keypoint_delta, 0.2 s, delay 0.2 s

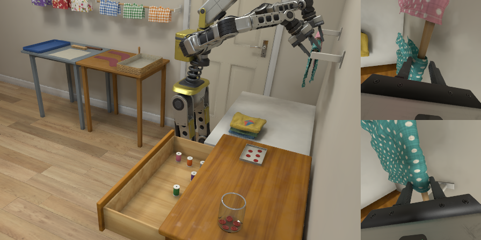R 659 349 1447, 71 66 -24, 60 -75 -29, 44. L 749 342 1632, 42 86 -29, 78 -50 -36, 43. Base. Camera 1644, 2 46 89, 100 -5 0

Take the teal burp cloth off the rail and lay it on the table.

R500500500502497499497503501 L500500500496502502504497498 B500500500
